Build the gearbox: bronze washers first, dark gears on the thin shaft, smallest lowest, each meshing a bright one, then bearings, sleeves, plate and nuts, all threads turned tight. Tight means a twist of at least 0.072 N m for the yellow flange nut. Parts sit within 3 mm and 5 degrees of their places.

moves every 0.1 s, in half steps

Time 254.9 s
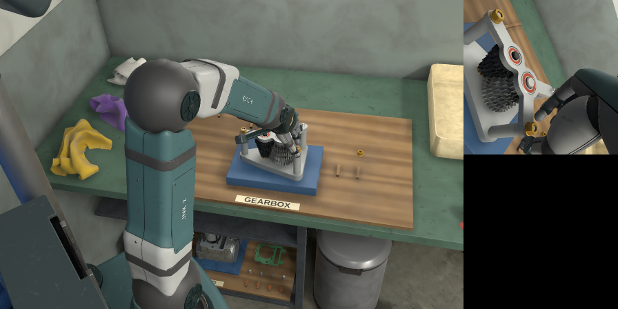C542 R525696469534594498512498599014t515527624i515568625m507543574e471593380

hold
Rt500504500i500496500
hold
Ri500495500
Rt500503500i501495500
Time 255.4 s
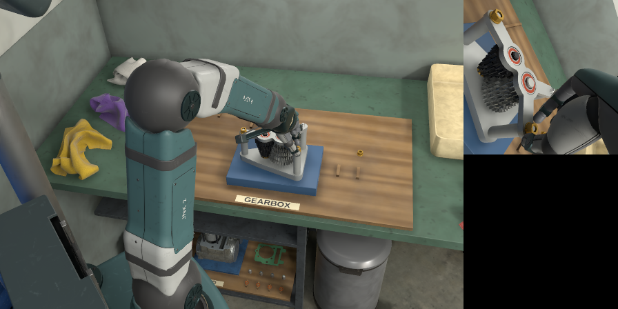C542 R525696469534594498512498599008t515530624i515564625m507543574e471593380

Rt500503500i501495500
Rt500503500i500500499
Rt500503500i500501499
Rt500503500
Rt500504500i500501500
Rt500506498i501493498m500500499
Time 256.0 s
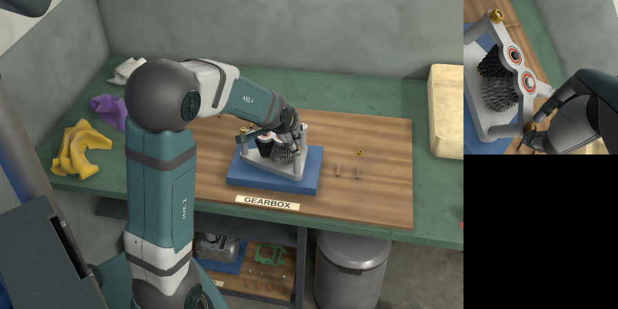C542 R525696469534594498513498599005t515534624i515564625m507544574e471593380

Rt502516494i503483495m500500497
Rt503527488i505473489
Rt504529486i505474488m500500497
Rt504530486i505474488m500500497
R500498500500502502500m500500497
R502500500501512510500i505474487m500500497
